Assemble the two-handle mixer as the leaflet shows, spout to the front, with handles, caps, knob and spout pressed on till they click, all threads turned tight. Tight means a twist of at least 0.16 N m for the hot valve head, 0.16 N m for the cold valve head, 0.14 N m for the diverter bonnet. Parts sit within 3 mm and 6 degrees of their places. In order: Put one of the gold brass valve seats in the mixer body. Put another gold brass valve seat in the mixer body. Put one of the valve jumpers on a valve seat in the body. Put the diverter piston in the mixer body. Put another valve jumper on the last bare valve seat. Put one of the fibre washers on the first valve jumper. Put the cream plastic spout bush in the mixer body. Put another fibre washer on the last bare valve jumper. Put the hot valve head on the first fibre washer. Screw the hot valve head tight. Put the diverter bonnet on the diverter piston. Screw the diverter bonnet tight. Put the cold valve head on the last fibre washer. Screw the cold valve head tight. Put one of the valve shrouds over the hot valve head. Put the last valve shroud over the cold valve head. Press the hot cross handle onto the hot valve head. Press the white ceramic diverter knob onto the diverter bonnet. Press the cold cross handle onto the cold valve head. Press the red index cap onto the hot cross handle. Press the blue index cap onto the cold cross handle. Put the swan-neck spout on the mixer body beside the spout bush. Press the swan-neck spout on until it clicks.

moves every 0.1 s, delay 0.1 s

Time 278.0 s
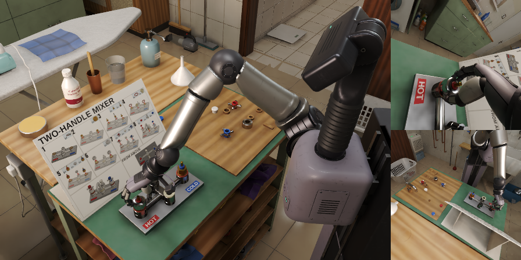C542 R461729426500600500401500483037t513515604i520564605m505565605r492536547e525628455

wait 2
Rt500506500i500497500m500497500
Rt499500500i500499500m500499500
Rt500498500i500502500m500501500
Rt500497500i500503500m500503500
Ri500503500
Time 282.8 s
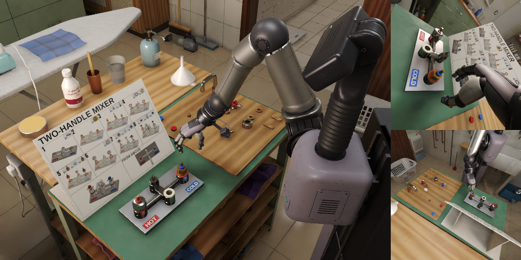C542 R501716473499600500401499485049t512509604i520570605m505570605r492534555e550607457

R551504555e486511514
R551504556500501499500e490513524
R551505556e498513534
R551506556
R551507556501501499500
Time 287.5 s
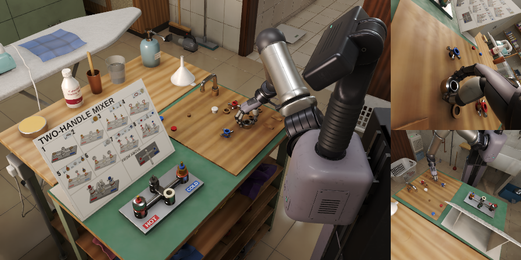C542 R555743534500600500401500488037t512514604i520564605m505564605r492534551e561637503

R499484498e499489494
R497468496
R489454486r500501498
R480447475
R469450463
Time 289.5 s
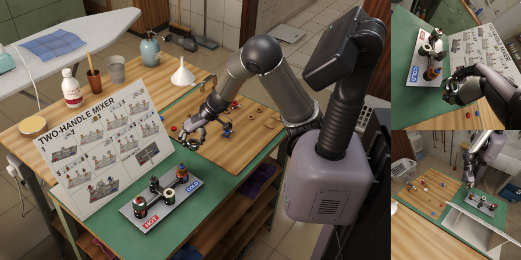C542 R500713471500600501401501484037t512514604i520563605m505564605r492536547e542610438

R481515477e491506502
R491517488e488509503
R497517495e486510502
R499515498
R500510499
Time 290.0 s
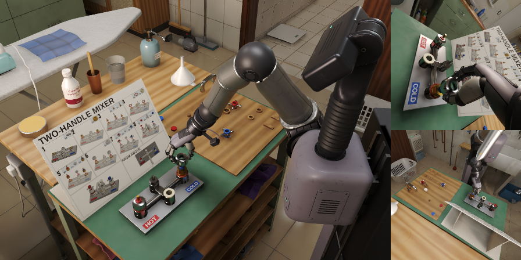C542 R492719462501600500401501484037t512514604i520563605m505564605r492536547e538613437

hold
hold
hold
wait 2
R500500499
R500502499
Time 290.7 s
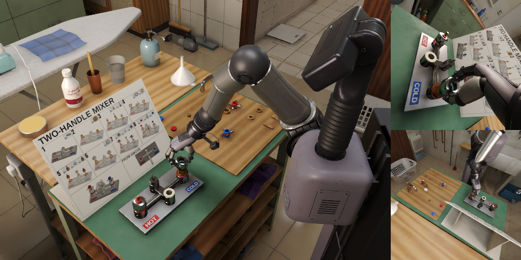C542 R492722462500600500401500484037t512514604i520563605m505564605r492536547e536615437

R501504499
R501506500
R501507500
R500507500500500501500
R500507499
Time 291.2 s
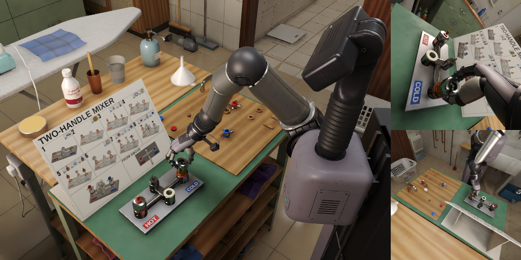C542 R492724462501600500401501484037t512514604i520563605m505564605r492536547e534616437

R501507499
R501507499
R500506499m500494499
R500504499e498501507
R500503499e500499510
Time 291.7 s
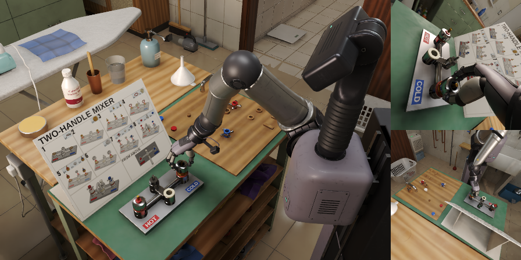C542 R492727462500600500401500484037t512514604i520563605m505564605r492536547e532618437

R500502499e501498512
R501502499e500499509
R500502499e499500505
R501503499e498502502
R500503499
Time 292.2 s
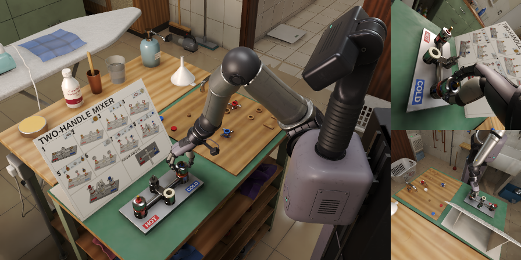C542 R492728462500600500401500484037t512514604i520563605m505564605r492536547e532618441

R500503499
R500503499
hold
hold
hold
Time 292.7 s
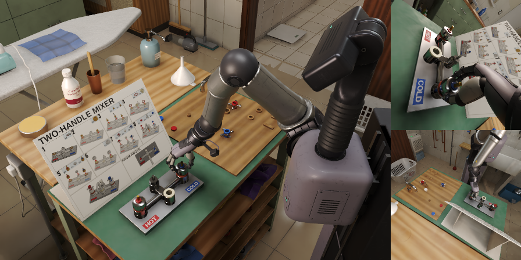C542 R492730462500600500401500484037t512514604i520563605m505564605r492536547e530619441

hold
hold
hold
R501500499
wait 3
Rt501510498i499495499m500495499
Rt500504500i500498500m500498500
Rt500499500i500501500m500501500
Rt500498500i500502500m500502500
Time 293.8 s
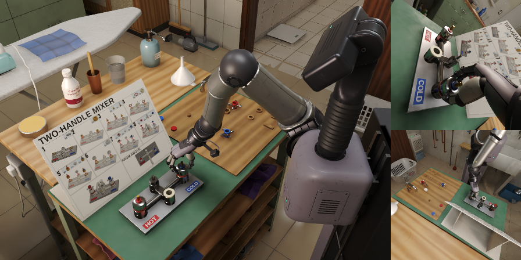C542 R492730462500600500401500484038t512513605i520564605m505564606r492536547e530619441

Rt500497500i500503500m500503500
Rt500497500i500504500m500504500
hold
Rr500499504
Rr500498505
Rr500498506
Ri499500500r500499505
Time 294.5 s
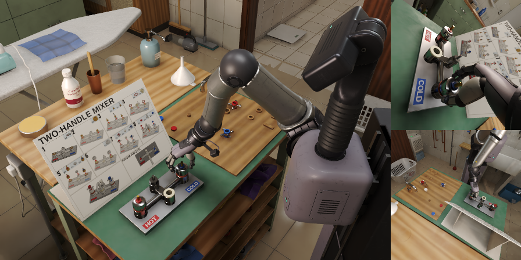C542 R492730462500600500401500484046t512510605i521568605m505569606r492535549e530619441

Rt500501500
hold
hold
R502488504
R504479512500501500500t500504500i500496500m500495500
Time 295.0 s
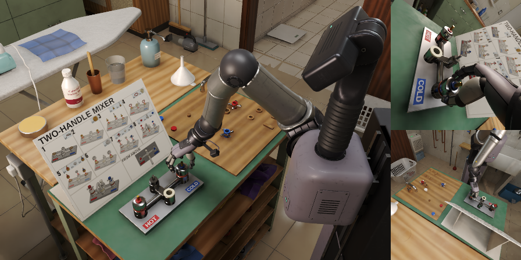C542 R492730462500600500401500484046t512510605i520569605m505569606r492534555e530619441

R510478531500507500500t500505500i500495500
R516484549500514500500i500495500m500494500
R521491562500520500500t500504500i500495500m500495500
R523495568500522500500t500501500i500499500m500499500
R525497569500523499500t501506499i500497499m500497499r500500499
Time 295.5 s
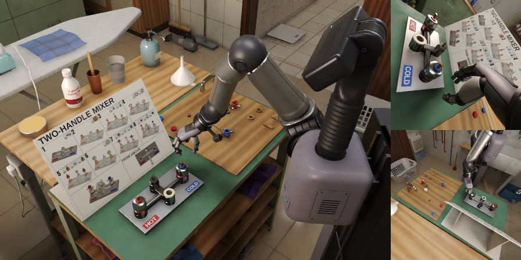C542 R497723477500600500400500499034t512515605i520562605m505562606r492534555e536615449

R527498569501524499500t500502500i500499500m500499500r500500501
R529499569501524499500t500503500i500498500m500497500r499500500e505505532
R531499569501524500500t500499500i500501500m501500500r500500501
R532500568501524500500i500499500
R534500567501524500500m500501500
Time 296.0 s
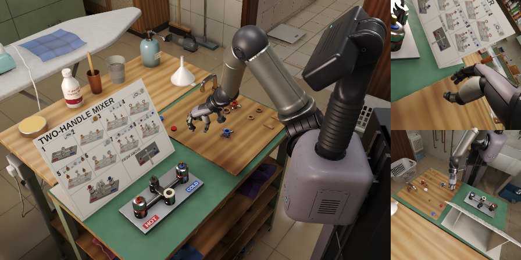C542 R507723502500600500404500527029t513518604i520561605m505560605r491534555e539615463

R535501566501524500500
R537501565500524500500
R538502564500524500500t500501500
R540502563500523499500i500501500
R541503563501523499500
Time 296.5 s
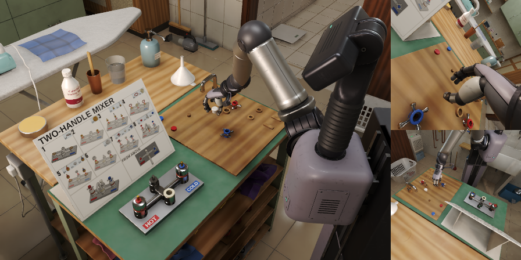C542 R522724532500600499420500560030t513518604i520560605m505561605r492534556e544619476

R542503562501524499500
R543505560501524500500
R543506557501523500500
R538509547501521500500
R530510536501517499500
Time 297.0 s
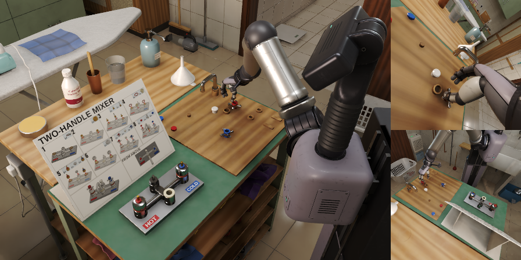C542 R539726556500600499442500582030t513518604i520561605m505561605r492534556e550625489

R519508522501512500500
hold
hold
hold
hold
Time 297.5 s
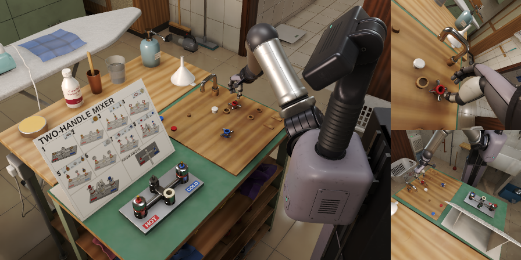C542 R545728563500600500453500589030t513518604i520561605m505561605r492534556e552629494

hold
R499510499
R499520499
R499527500
R499527500
R500522499
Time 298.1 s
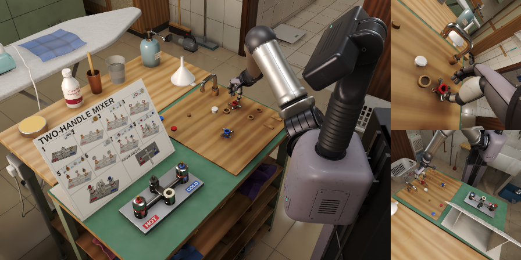C542 R545732563500600500454500589030t513518604i520561605m505561605r492534556e551633496

R499515499500500500500
hold
hold
R500501499
Rt500503500i500496500m500496500
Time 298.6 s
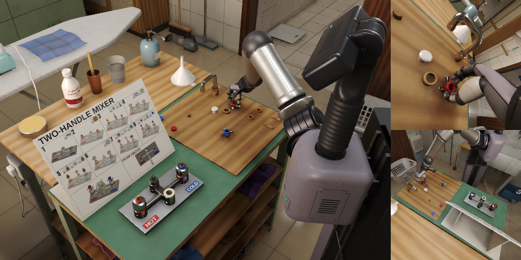C542 R544740563500600500454500589030t513518604i520561605m505561605r492534556e551637499

Rt500504500i500495500m500495500
Rt500504500m500495500
Rt500504500i500495500m500495500
Rt500504500i500495500m500495500
Rt500499500i500495500m500499500
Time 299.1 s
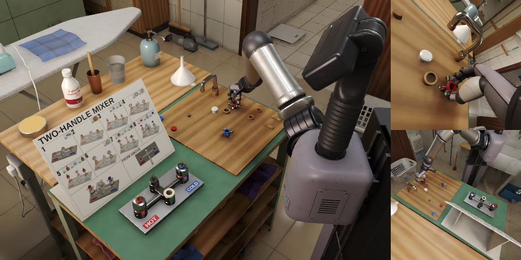C542 R545740563500600500454500589021t513522604i520556605m505556606r492534556e550638499

Rt500501500i500499500m500498499
Rt501509498i500497499m500495498r500500499
Rt501518495i499494498m500492497r500500497
Rt502521493i499492497m500490496
Ri499491497
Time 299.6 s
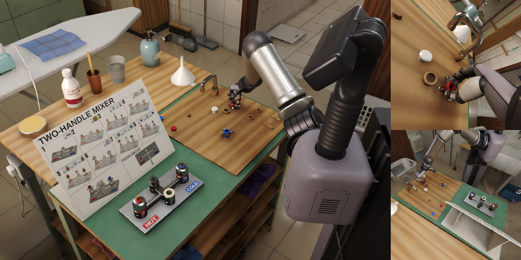C542 R544740563500600500454500589019t513523604i520554605m505554606r492534555e550638499

Rt502519494i499490497m499489496r500500498
Rr500500498
Rr500500498
hold
Rr500500498
hold
R500497499
R500486498r500501498
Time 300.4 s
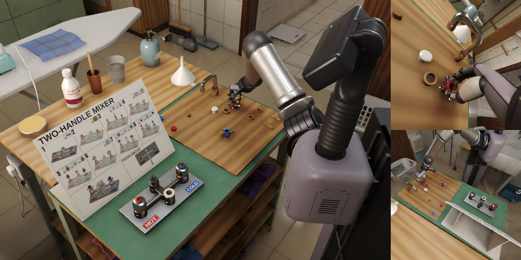C542 R544740563500600500454500589017t513524604i520553605m505554606r492534550e550638499

R498471495
R490459483500496500500
R483453470500492500500
R475456457500488500500r500501499
R470462450500486500500
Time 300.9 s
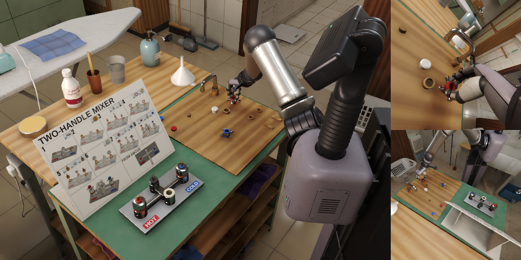C542 R542729560500600500451500587017t513524604i521553605m505554606r492535548e551629493

R467470444500486500500
R465475441500486500500
R464479439500486500500
R464482438499485499500
R463485438499485500500e492483454
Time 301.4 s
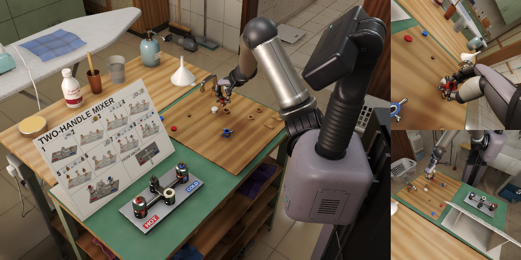C542 R531718541500600500437500578017t513524604i521553605m505554606r492536547e547616476

R464487438499485500500
R463489438500486500500
R463489437500486500500
R463491437500486500500
R464492437499486500500
